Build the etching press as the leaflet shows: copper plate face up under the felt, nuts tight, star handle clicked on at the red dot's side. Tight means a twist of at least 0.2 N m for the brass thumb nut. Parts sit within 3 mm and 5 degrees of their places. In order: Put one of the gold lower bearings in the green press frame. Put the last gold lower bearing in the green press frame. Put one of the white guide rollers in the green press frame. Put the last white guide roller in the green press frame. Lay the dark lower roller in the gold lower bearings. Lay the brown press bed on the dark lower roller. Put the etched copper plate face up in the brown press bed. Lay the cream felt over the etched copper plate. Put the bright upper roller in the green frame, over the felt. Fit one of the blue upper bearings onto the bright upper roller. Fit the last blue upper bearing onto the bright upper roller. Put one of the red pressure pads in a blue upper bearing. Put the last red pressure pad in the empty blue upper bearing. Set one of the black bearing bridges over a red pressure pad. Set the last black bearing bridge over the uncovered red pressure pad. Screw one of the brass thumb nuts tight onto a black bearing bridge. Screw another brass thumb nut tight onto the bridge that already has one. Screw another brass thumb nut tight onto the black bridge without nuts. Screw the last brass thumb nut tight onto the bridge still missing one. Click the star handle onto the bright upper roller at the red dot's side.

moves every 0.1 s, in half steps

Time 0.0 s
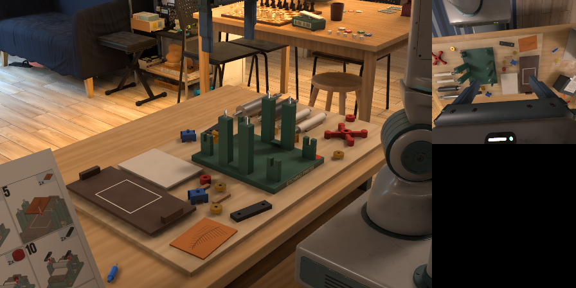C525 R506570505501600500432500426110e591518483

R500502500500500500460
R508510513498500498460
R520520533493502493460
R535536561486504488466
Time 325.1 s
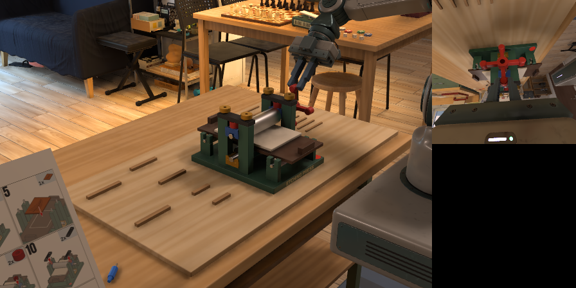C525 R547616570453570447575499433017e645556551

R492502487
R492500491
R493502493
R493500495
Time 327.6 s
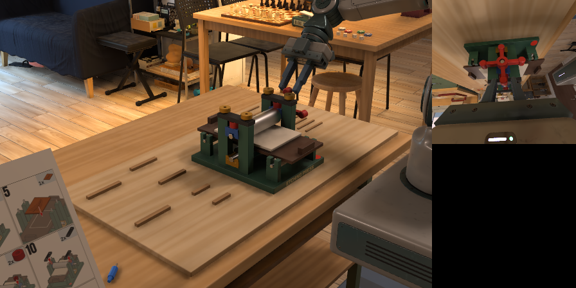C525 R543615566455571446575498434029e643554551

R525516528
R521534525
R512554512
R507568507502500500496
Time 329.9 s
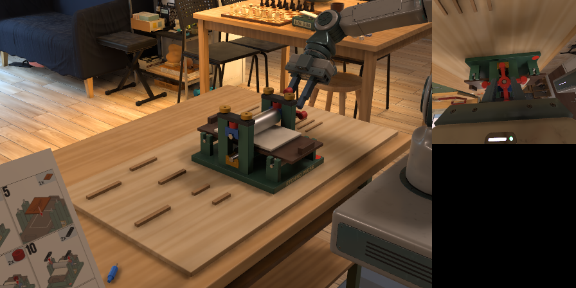C525 R546625569455571446575498434030e643560553

R499440492
R486458480
R479480475
R478492475
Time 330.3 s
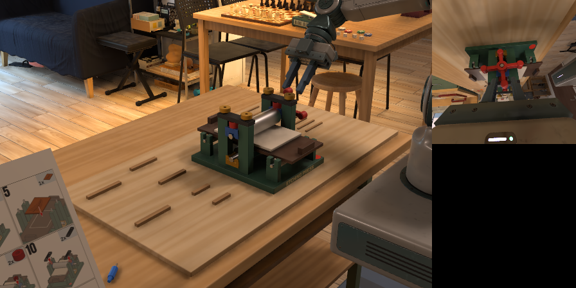C525 R544616566455571446575498434030e643554551

R485498482
R493502493
hold
R500502500
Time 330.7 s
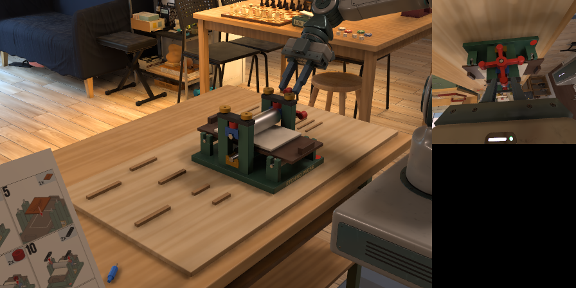C525 R542615564455571446575498434030e643553551

R498502498
R498502498500500500470
hold
hold
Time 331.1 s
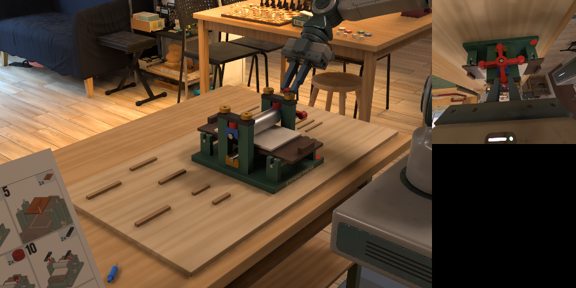C525 R542615564455571446575498434017e642553551

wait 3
R502502502
R503502504502502502500
R505502505
R505502507
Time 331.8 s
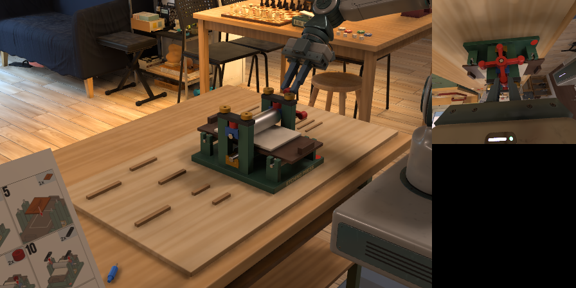C525 R542615564454571447575499434017e643553550

R505502507
R505502507
hold
hold
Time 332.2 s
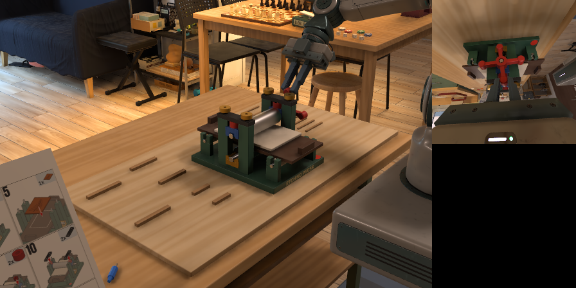C525 R543615564454571447575499434017e643554550

hold
R503502504
R500502502500500500517
hold
hold
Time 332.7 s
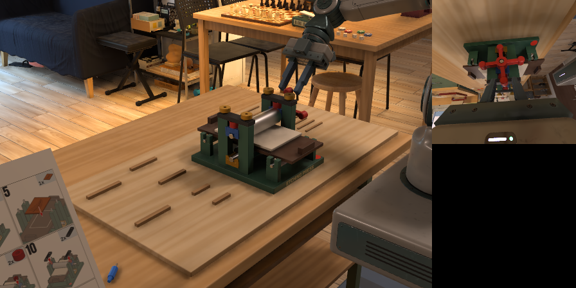C525 R543615565454571447575499434034e643554550

hold
R500500500
R508488509e505496495
R518472519e509488490
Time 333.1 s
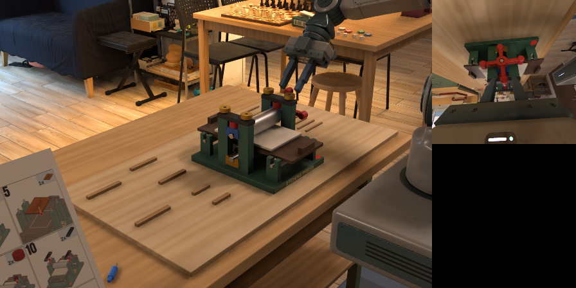C525 R543615565454571447575499434034e644554550

R525458528e508484488
R525448528500500500540e504478489
R522436525500500500540e502474487
R520424521500500500538
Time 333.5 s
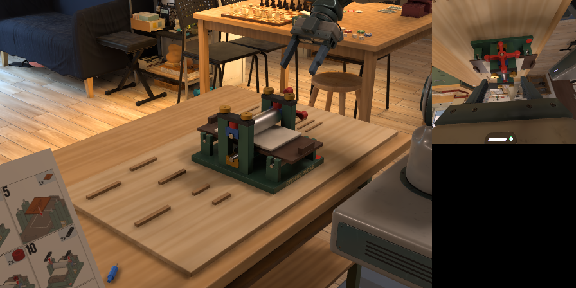C525 R548604571454571447575499433072e645550548

R515418516
R510420510
R507436507
R505456505
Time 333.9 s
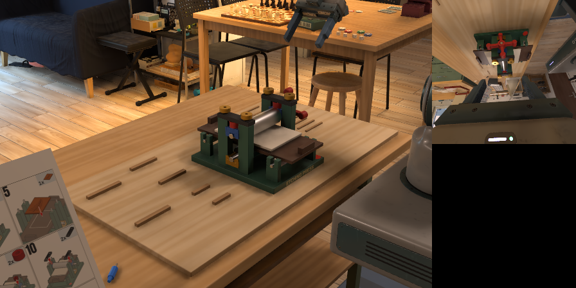C525 R551587573454571447575499433080e644544545

R503480504
hold
hold
hold
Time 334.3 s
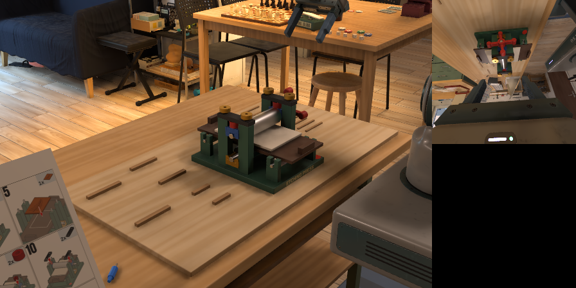C525 R551585574454571447575499434080e643543545

hold
hold
hold
hold
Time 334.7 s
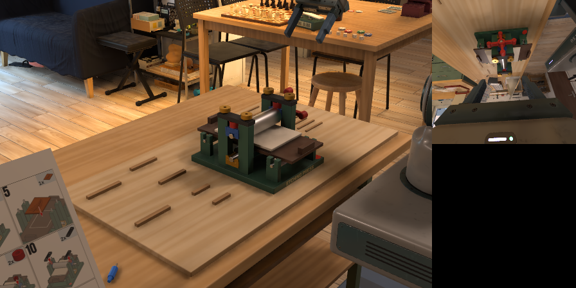C525 R551585574454571447575499434080e643543545

done
